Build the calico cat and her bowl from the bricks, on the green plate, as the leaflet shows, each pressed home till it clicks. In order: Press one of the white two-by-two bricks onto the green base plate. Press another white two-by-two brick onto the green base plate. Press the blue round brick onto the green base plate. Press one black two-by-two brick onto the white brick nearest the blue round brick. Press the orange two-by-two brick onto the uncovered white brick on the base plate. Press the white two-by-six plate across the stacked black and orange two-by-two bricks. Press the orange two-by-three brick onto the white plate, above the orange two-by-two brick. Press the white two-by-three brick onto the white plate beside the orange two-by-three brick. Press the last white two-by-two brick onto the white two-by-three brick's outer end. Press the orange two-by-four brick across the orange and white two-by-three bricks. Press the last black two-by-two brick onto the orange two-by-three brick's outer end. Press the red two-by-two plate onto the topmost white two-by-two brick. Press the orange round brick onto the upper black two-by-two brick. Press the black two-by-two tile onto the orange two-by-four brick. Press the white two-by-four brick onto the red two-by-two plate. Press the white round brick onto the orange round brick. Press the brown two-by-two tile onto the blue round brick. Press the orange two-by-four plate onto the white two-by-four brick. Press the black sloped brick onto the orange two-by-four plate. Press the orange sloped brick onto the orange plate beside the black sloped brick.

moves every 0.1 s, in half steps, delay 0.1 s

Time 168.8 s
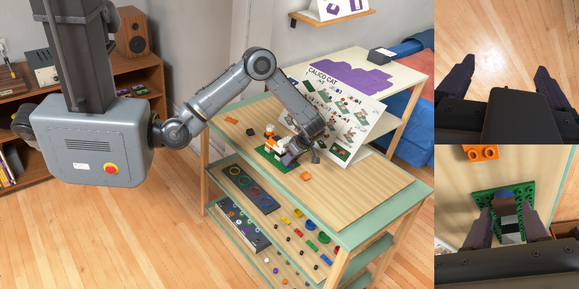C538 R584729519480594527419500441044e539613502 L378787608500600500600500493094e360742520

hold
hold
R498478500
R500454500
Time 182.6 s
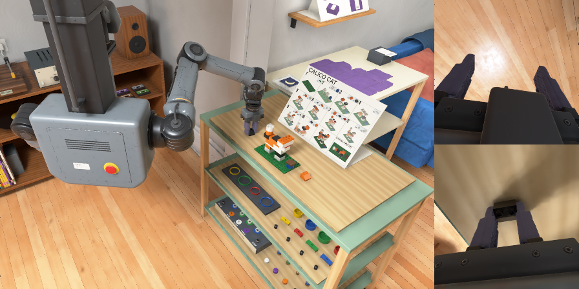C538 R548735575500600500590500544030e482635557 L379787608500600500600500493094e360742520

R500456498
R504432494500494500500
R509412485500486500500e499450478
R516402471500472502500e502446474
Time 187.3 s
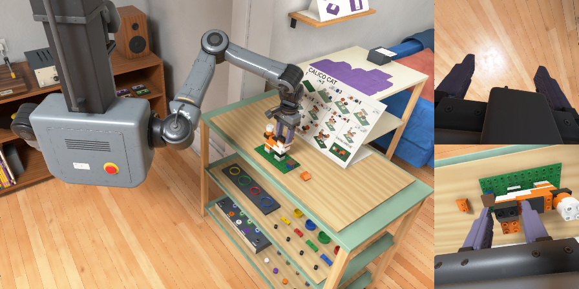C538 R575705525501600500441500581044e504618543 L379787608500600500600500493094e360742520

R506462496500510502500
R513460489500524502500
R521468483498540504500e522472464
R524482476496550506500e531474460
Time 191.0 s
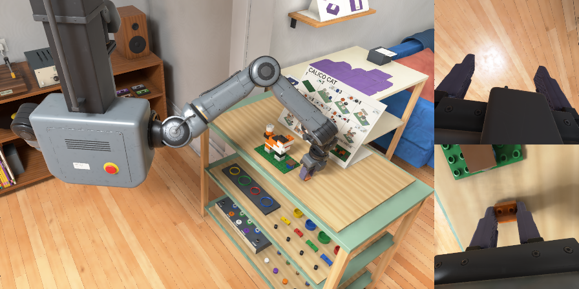C538 R599735503489598517585500552031e544622506 L379787608500600500600500493094e360742520

hold
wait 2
R500480500
R498454502500504500500
R495428510500516500500
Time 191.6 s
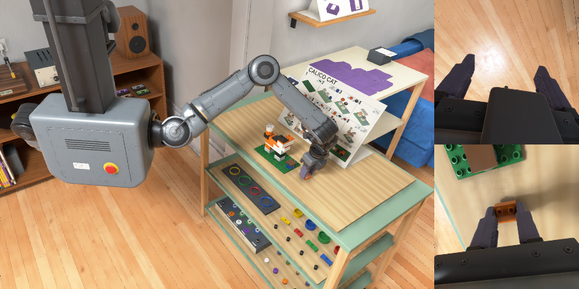C538 R599731503490598517586500552030e543622506 L378787608500600500600500493094e360742520

R489410519500528500500
R484408527500542500500
R478416534500556500500e436432496
R477432538500560500500e436440496
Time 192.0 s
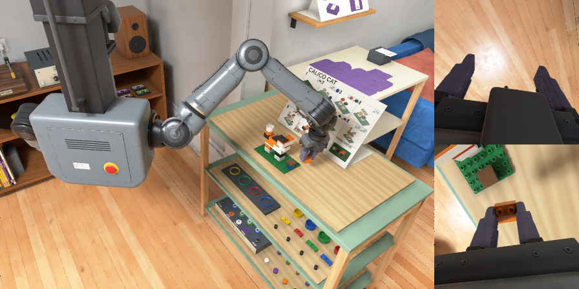C538 R596712508495598519596500527030e533609507 L379787608500600500600500493094e360742520

R477446540500560500500
R477456540500560500500
R479464540500560500500e446476526
R479472538500560502500e448482532
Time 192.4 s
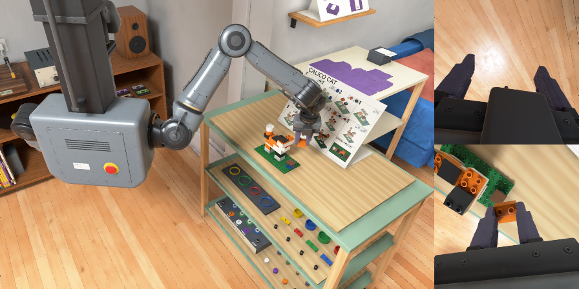C538 R590701517504598519598499481030e519598507 L379787608500600500600500493094e360742520

R477478538500560502500
R477486538500560500500
R478492536500558500500
R480502531500552500500
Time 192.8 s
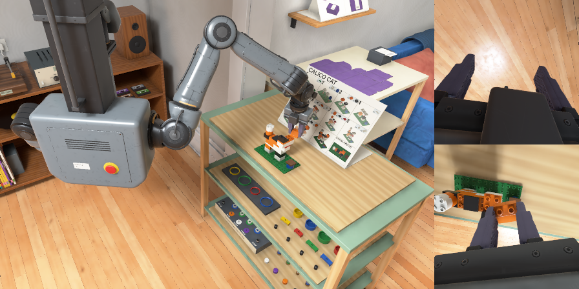C538 R585696525512598515579500439030e508594513 L379787608500600500600500493094e360742520

R486510527500542500500
R491518517500526500500
R495522508500512500500
R498516502500506500500
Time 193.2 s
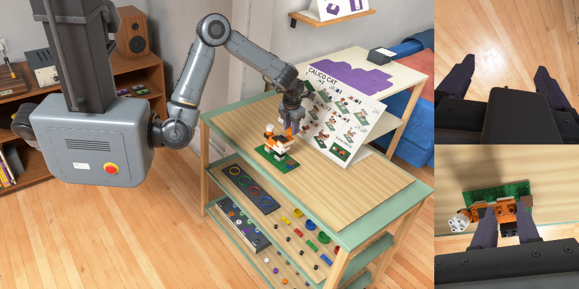C538 R582699530516598512560500420030e502594517 L378787608500600500600500493094e360742520

hold
hold
hold
R498510498
R498520498e506502500
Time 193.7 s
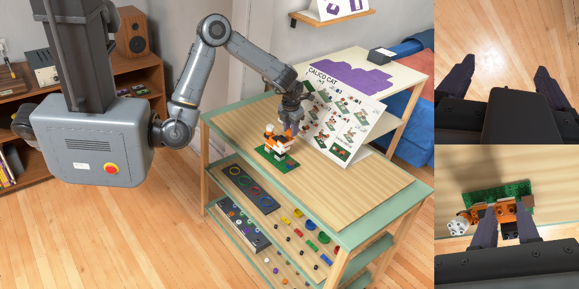C538 R582701530516598511558500419030e503594518 L379787608500600500600500493094e360742520

R498518498
R498510500
R498510500
R496514500
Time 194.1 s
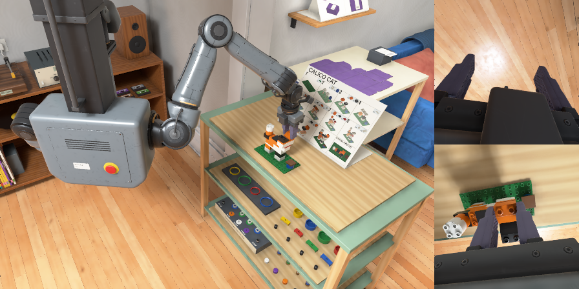C538 R582704530516598512558500419030e504595518 L379787608500600500600500493094e360742520

R494518498500500500500
R492518499
R494518498500500500500
hold
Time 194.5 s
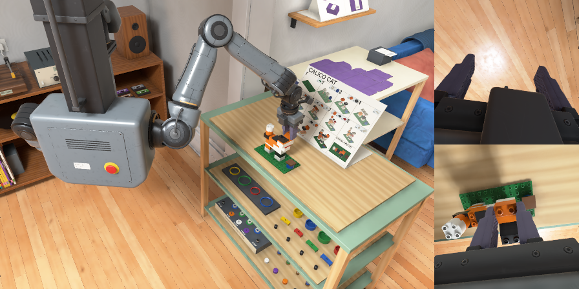C538 R582704530517598512559500419030e504595518 L379787608500600500600500493094e360742520

hold
R496510498500500500514
R498502498
R500500500
hold
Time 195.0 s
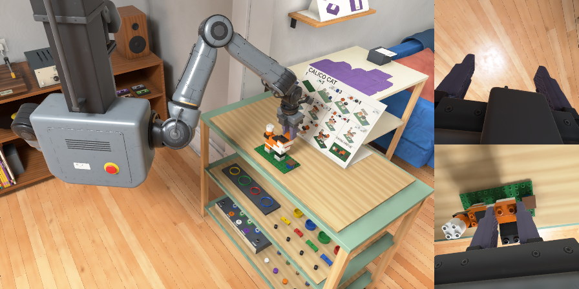C538 R582704530517598512558500419030e504595518 L379788608500600500600500493094e360742520

hold
hold
hold
hold
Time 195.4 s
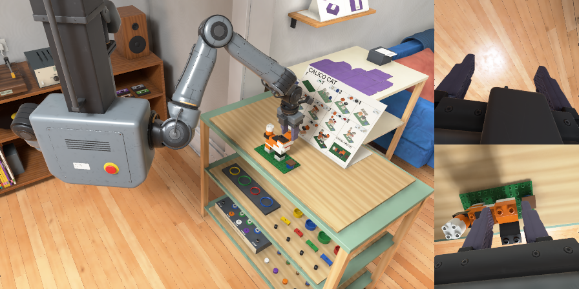C538 R582704530517598512558500419044e504595518 L379787608500600500600500493094e360742520

R500482500
R498460498
R485440493
R469430484500500500540
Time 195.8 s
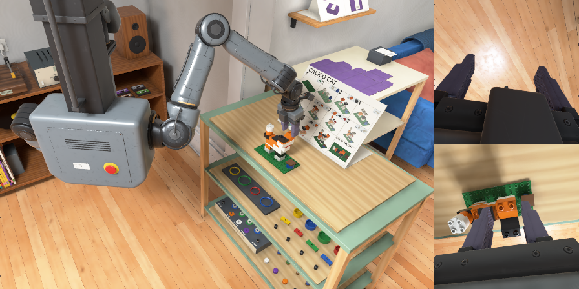C538 R581698529517598512559500419044e502594517 L379787608500600500600500493094e360742520

R448428475500500500540e425474489
R432432467498500502540e412486506
R423438463498500502540e407494512
R423444463500500500540e411502514
